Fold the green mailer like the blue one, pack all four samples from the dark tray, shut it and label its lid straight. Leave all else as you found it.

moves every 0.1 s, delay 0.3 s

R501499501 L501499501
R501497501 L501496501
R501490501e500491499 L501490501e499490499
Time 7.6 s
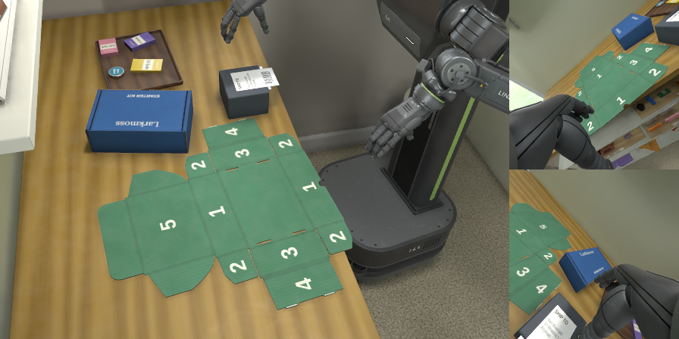C549 R495684524500600500406500465081t513490603i518589604m503590605r489590602l476588586e526631608 L571701449500600500594500535081t513510603i518411604m503410605r489410602l476412586e663680442

R500481502e500483500 L500481502e499481499
R500473502e500476500 L500473502e498475499
R501470502e500475500 L501470502e498474499
R501472501e500475499 L501471501e498475499
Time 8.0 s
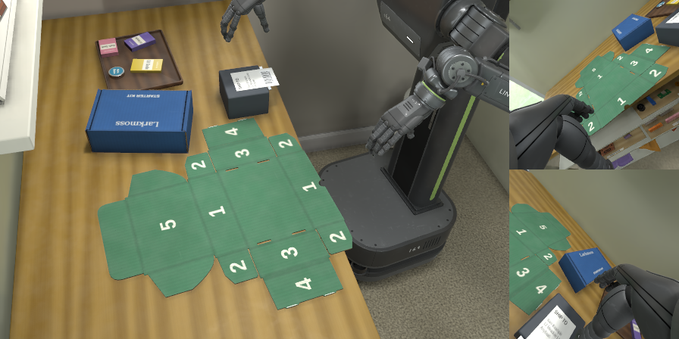C549 R495682524500600500406500465081t513490603i518589604m503590605r489590602l476588586e526630608 L571699449500600500594500535081t513510603i518411604m503410605r489410602l476412586e663680442

R501474501e500476499 L501474501e499475500
R501479501e499477499 L500479501e500476500
R501487502e498483499 L500487502e502481501
hold
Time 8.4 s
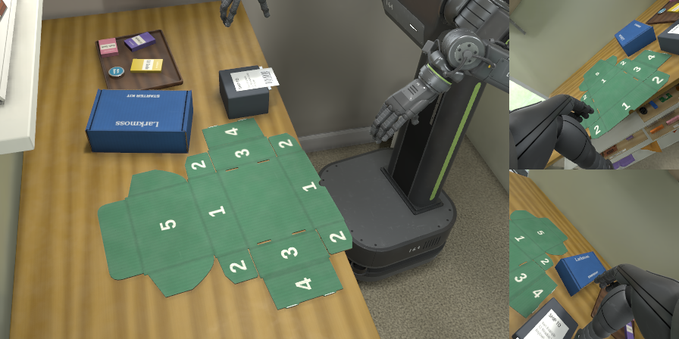C549 R495671524500600500406500465081t513490603i518589604m503590605r489590602l476588586e526621608 L571688449500600500594500535081t513510603i518411604m503410605r489410602l476412586e662670442

hold
hold
R500499501 L501499501
hold
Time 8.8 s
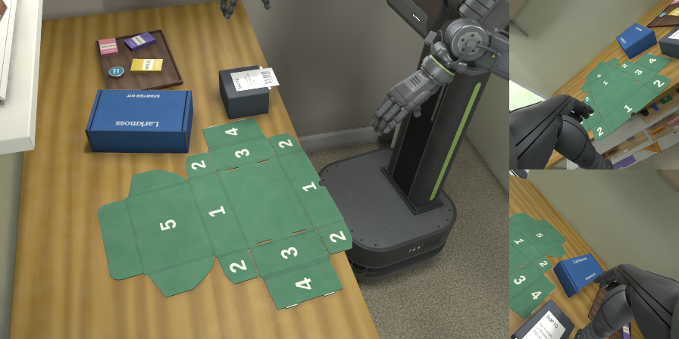C549 R495667524500600500406500465081t513490603i518589604m503590605r489590602l476588586e526615608 L571684450500600500594500535081t513510603i518411604m503410605r489410602l476412586e663663442

hold
B500503500
B501510500
B503518499
B505526499
L501501497 B505534498
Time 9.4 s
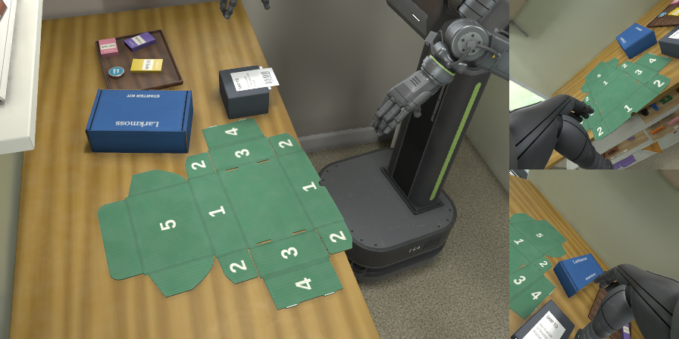C549 R495667524500600500406500465081t513490603i518589604m503590605r489590602l476588586e526615607 L571684449500600500594500535081t513510603i518411604m503410605r489410602l476412586e663664442

B506541498
B507546498
B508551498
B509556498
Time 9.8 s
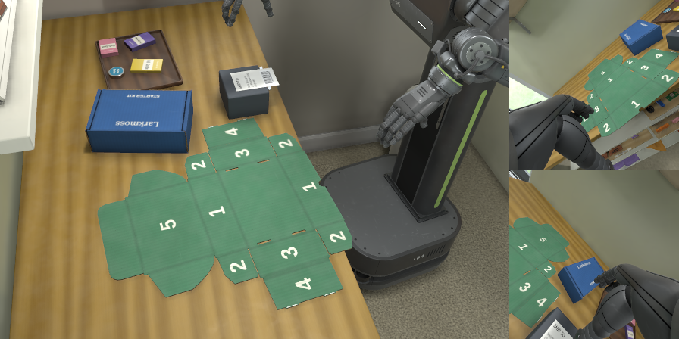C549 R496667514500600500406500465081t513490603i518589604m503590605r489590602l476588586e528615597 L572684439500600500594500535081t513510603i518411604m503410605r489410602l476412586e665664431

B509559498
B509561497
B510563497
B510563497
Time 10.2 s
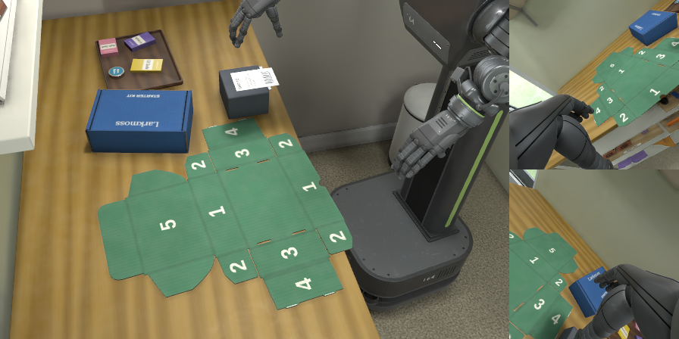C549 R501667493500600500406500466081t513490603i518589604m503590605r489590602l476588586e533615576 L576684417500600500594500534081t513510603i518411604m503410605r489410602l476412586e668664409

B509562497
B509560498
B509557498
B508552498
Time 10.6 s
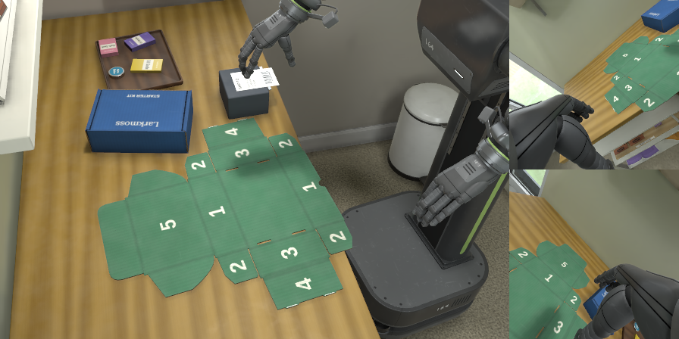C549 R506667466500600500406500467081t513490603i518589604m503590605r489590602l476588586e539615549 L581684390500600500594500534081t513510603i518411604m503410605r489410602l476412586e673664381

B507547498
B507542498
B506535498
B504528499
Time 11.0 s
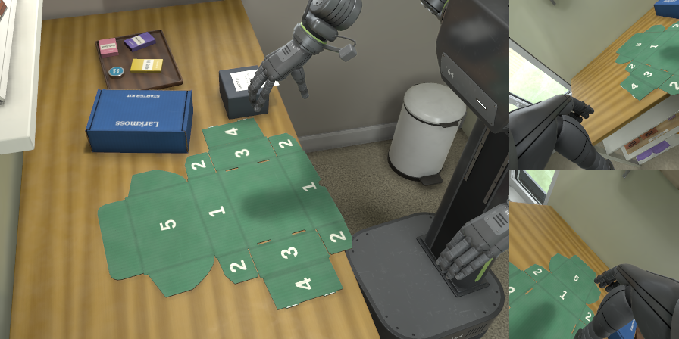C549 R511667442500600500405500467081t513490603i518589604m503590605r489590602l476588586e544615525 L585685365500600500594500533081t513510603i518411604m503410605r489410602l476412586e677664356

B503520499
B502512499
B501505500
hold
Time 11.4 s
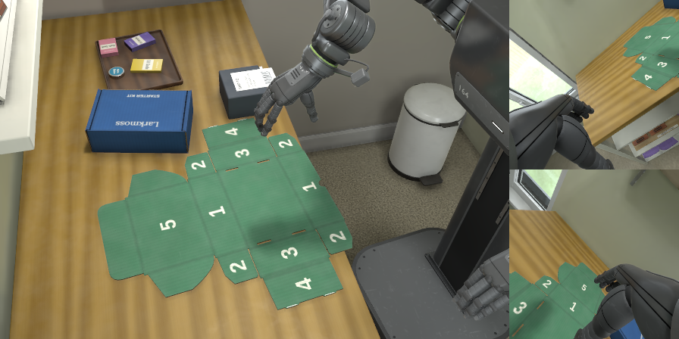C549 R513667426500600500405500468081t513490603i518589604m503590605r489590602l476588586e547615510 L587685350500600500595500532081t513510603i518411604m503410605r489410602l476412586e679663340

hold
hold
hold
hold
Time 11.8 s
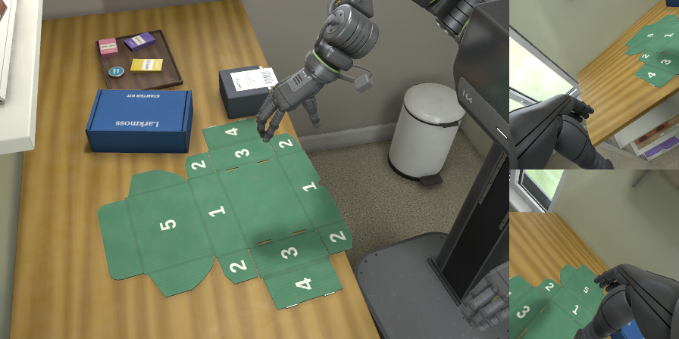C549 R514667424500600500405500468081t513490603i518589604m503590605r489590602l476588586e548615507 L587684347500600500595500532081t513510603i518411604m503410605r489410602l476412586e679663337

hold
L499500502501500500500
L498502501502500501500
L497504500503499502500e498508500
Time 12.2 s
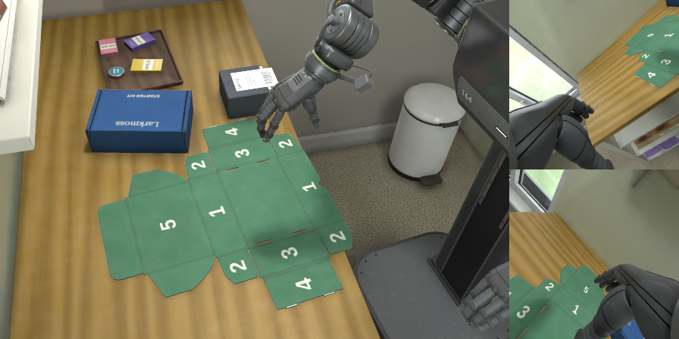C549 R514667423500600500405500468081t513490603i518589604m503590605r489590602l476588586e548615507 L587684347500600500595500532081t513510603i518411604m503410605r489410602l476412586e679664337

L496506499503499502500e497511500
L494508500504499502500e495513499
L492509501505499502500e495513499
L490511502506500503500e493515500
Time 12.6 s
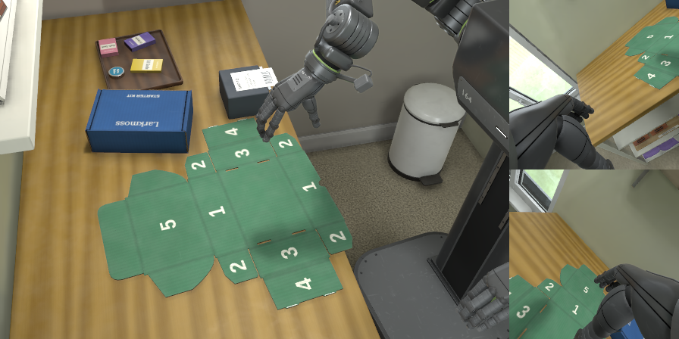C549 R514667424500600500405500468081t513490603i518589604m503590605r489590602l476588586e548615507 L587685347500600502595500532081t513510603i518411604m503410605r489410602l476412586e679664337

L487512504507500504500e491518500
L484514506507501504500e488518499
L481515509508502504500e485519498
L478515511507503504500e481520498
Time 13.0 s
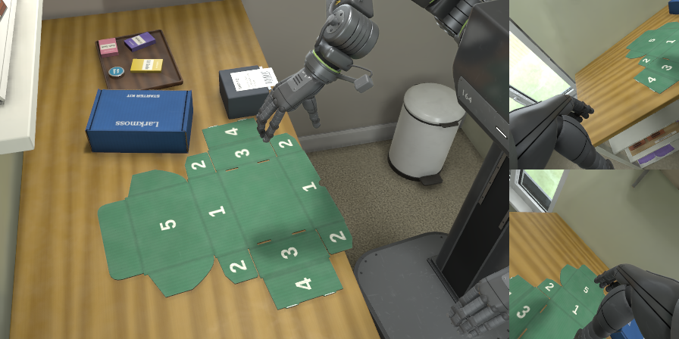C549 R514667424500600500405500468081t513490603i518589604m503590605r489590602l476588586e548615507 L584689347497600509594500534081t513510603i518411604m503410605r489410602l476412586e677669337

L475515515507504504500e478519497
L472515519507506503500e474517496
L470514522506507503500e471515496
L468513525505508503500e467513496
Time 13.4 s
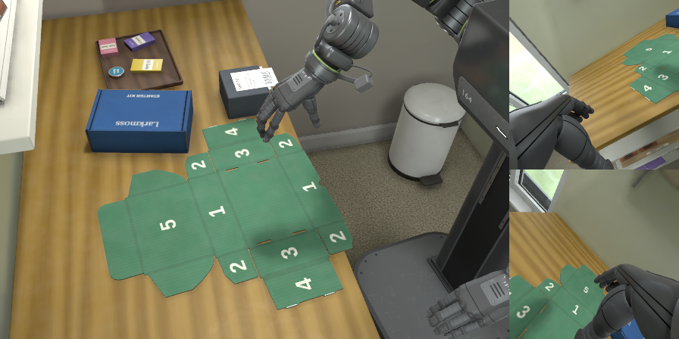C549 R514667424500600500405500468081t513490603i518589604m503590605r489590602l476588586e548615507 L577694350493598519595501532081t513510603i518411604m503410605r489410602l476412586e672676336

L467511528503509503500e465510496
L467510530502510502500e463506495
L468509530500510502500e463499495
L470508530498510501500e463496495
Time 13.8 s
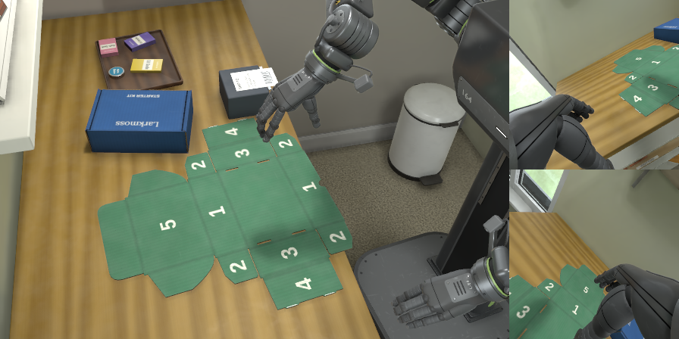C549 R514667424500600500405500468081t513490603i518589604m503590605r489590602l476588586e548615507 L566700357492596527597502524081t513510603i518411604m503410605r489410602l476412586e662682335

L473507528496510501500e464491496
L476507525495510500500e466488496
L478506521493509500500e469484496
L481506517492508500500e470481497
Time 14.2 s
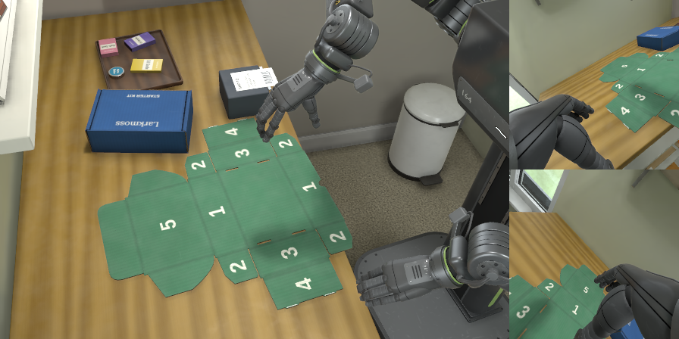C549 R514667424500600500405500468081t513490603i518589604m503590605r489590602l476588586e548615507 L554704368494596528599503511081t513510603i518411604m503410605r489410602l476412586e649682334

L484505513491507499500e473481498
L487505508490506499500e477479498
L489504504490505499500e480480499
L491503500491504499500e484479499
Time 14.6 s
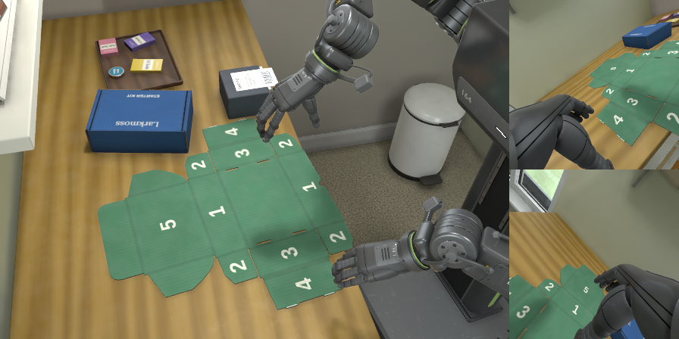C549 R514667424500600500405500468081t513490603i518589604m503590605r489590602l476588586e548615507 L545707376497598521600503499081t513510603i518411604m503410605r489410602l476412586e637677332

L493502498492503499500e486481500
L495502497493502500500e490484500
L497501497494502500500e493488500
L498500497495501500500
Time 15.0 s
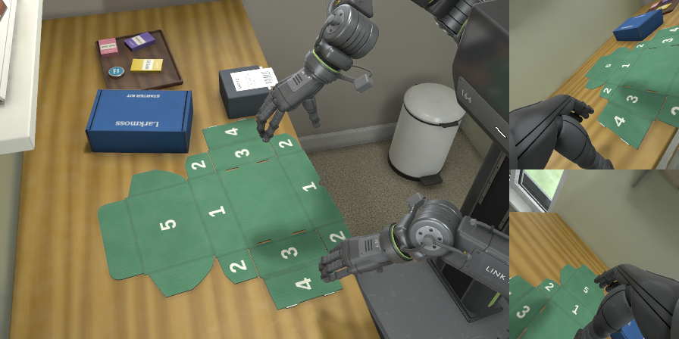C549 R514667424500600500405500468081t513490603i518589604m503590605r489590602l476588586e548614507 L541709377499600509600501492081t513510603i518411604m503410605r489410602l476412586e629670332

L499500498497501500500e496492500
Le498497500
hold
hold
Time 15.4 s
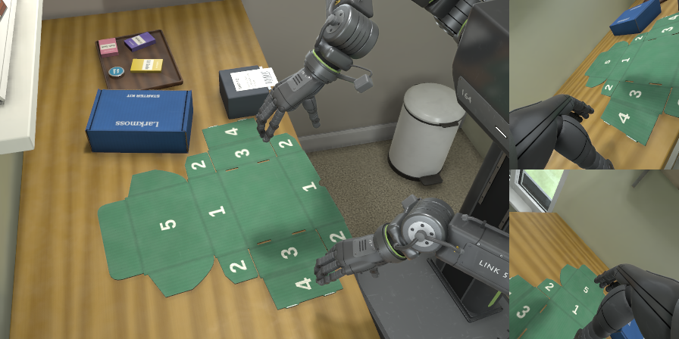C549 R514667424500600500405500468081t513490603i518589604m503590605r489590602l476588586e548614507 L539709375500600501599500490081t513510603i518411604m503410605r489410602l476412586e627665332

hold
hold
hold
L501498502
L501498503
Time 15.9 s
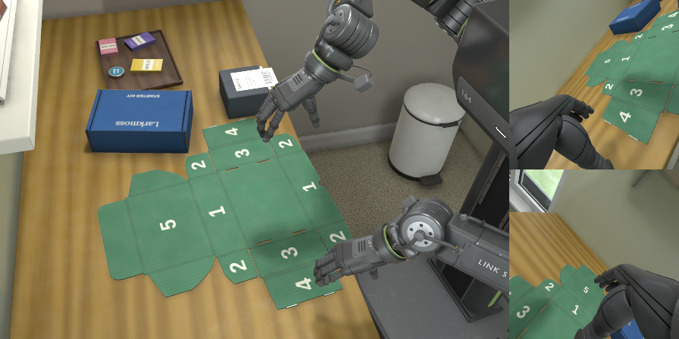C549 R514667424500600500405500468081t513490603i518589604m503590605r489590602l476588586e548615507 L539710375500600500599500489081t513510603i518411604m503410605r489410602l476412586e626664332

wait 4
Ri499500500m500489500r500496501
Ri497500500m500467492r500476499l501487505
Ri496500500m501452473r501449481l504461502
Ri496500500m502459461r502449459l506446482
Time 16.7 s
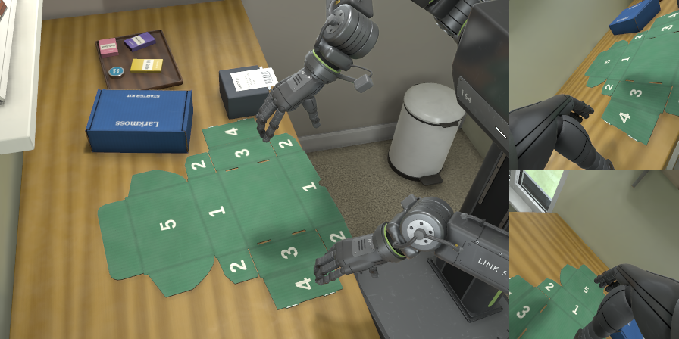C549 R514667424500600500405500468081t513490603i518589604m503590605r489590602l476588586e548615507 L539709375500600500599500489081t513510603i518411604m503410605r489410602l476412586e626664332

Rm502478465r503469455l505458462
Rl503482463
Rr500500489
Rl500501495
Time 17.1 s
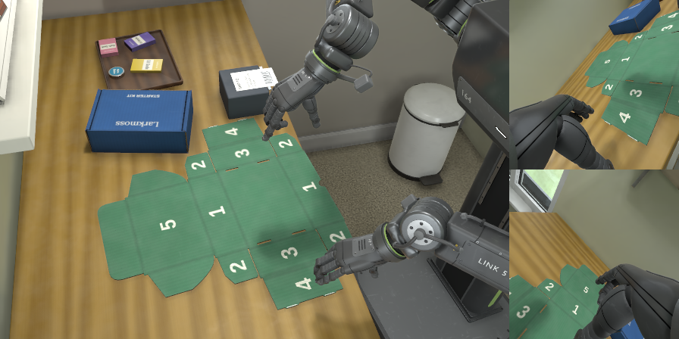C549 R514667424500600500405500468064t513490603i514589604m504543582r490542586l479551588e548615507 L539709375500600500599500489081t513510603i518411604m503410605r489410602l476412586e626664332

R499502506500499500500r500500499l500500498 L496499507500501500500
R496510518500497500500 L484499523500504500500
R492517529500496500500 L472500539499507500500
R489523537500495500500 L465501549499508500500e449502520
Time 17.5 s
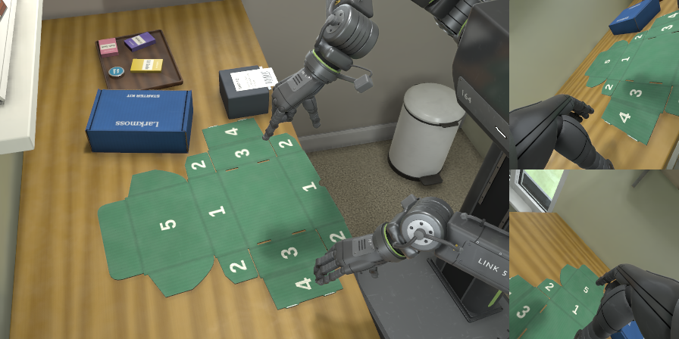C549 R514667424500600500405500468060t513489603i513588604m505536563r492534556l482533552e548615507 L539709375500600500599500489081t513510603i518411604m503410605r489410602l476412586e626664332

R489525538500494500500l501500499 L464501551500509500500e449502524
R490527537500494500500 L465501550500509500500
R491529536500493500500e498519534 L466502549500510501500
R491532535500493500500e499520534 L465504548500511501500
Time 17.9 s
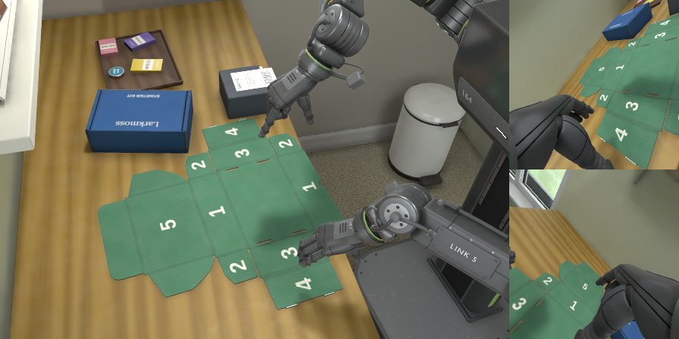C549 R511672432500600500407500464060t513489603i513588604m505536563r492534556l482533551e546618515 L531710386500600500598500482081t513510603i518411604m503410605r489410602l476412586e614665337

R491535535500492500500e500523532 L465505548500512501500
R490540535500492500500e501526531 L466507548500513501500
R491544533500491500500e502527530 L468509546500513501500
R492547530500491500500e501528524 L471511541500514501500
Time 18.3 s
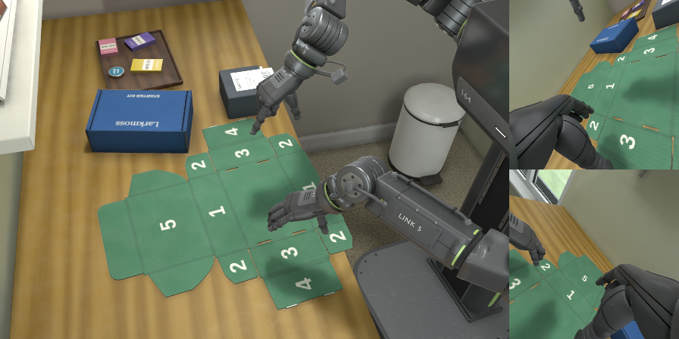C549 R508683445500600500410500456060t513489603i513588604m505536563r492534556l482533550e546625529 L518711405501600500595499470081t513510603i518411604m503410605r489410602l476412586e597666348

R494549525500490501500e500528519 L476513534500514501500
R496550519500490501500e499533516 L481515526501514501500
R498551513500491500500e497534509 L487517518501513501500
R499552508500493500500e495533502 L493522510500512501500
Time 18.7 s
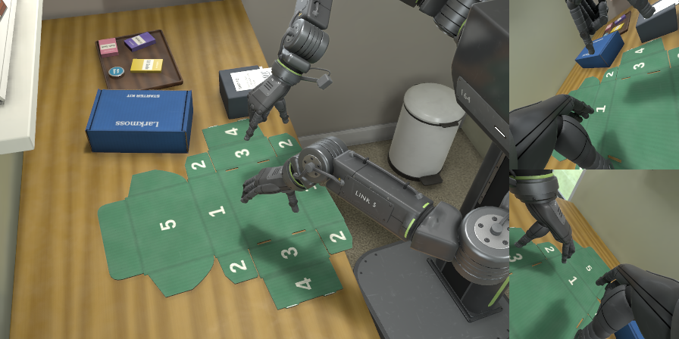C549 R504699457500600500416500446060t513489603i513588604m505536563r492534556l482533550e547634540 L506714422501600499589499455081t513510603i518411604m503410605r489410602l476412586e584668363

R500552504500495500500e493527494 L497529504500509501500
R501552501 L500541501
R502547499 L501546500
R502533499 L502536499
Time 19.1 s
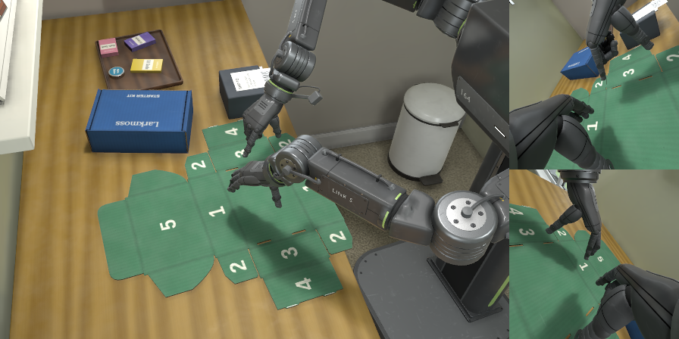C549 R503718463500600500423500437060t513489603i513588604m505536563r492534556l482533550e546646544 L500720430500600500580500440081t513510603i518411604m503410605r489410602l476412586e579672372

R501520500 L502522500
R501512500 L502513500
R503509496 L504510496
R506507487500500500500 L507509487
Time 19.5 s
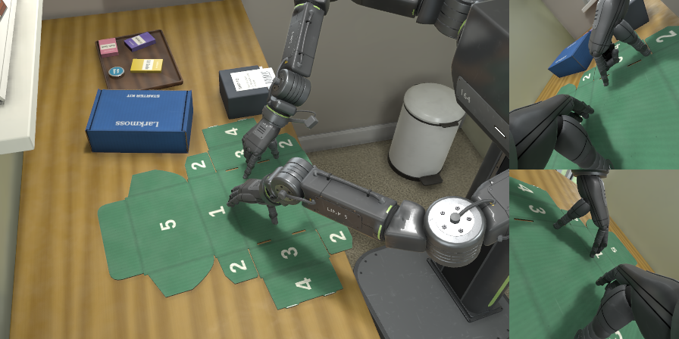C549 R503736464500600500424500435060t513489603i513588604m505536563r492534556l482533550e544655541 L500735430500600500577500437081t513510603i518411604m503410605r489410602l476412586e579680376

R509506478 L509508478
R511505472t505502501i502501500 L511507471m500505502
R513505470t507504502e492507479 L512507467m499507502
R513505469t508506503i504500501e492504478 L513507466t498502499m499510503
